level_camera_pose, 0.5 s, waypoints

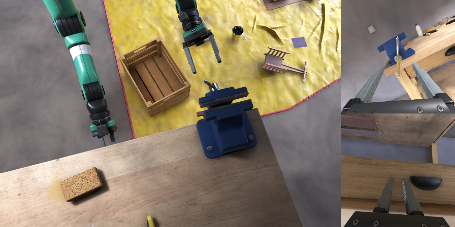R -224 957 153, 22 50 -84, 97 0 25, 24. L 101 805 441, 25 0 -97, -88 40 -23, 78. Base. Camera 1010, -2 95 32, 100 2 0
R444739288522550416597500525024 L525701360525500403412540477078 B500500500

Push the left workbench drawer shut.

R439737307522550416597500525080
